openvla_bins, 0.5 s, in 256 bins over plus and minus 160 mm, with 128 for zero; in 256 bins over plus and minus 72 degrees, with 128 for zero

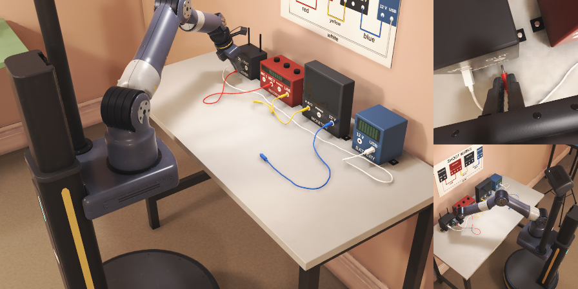R 82 -299 2096, 40 61 68, 51 46 -72, 9. Base. Camera 1797, -5 -82 -56

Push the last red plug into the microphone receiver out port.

135 125 131 128 127 127 0 128 128 128
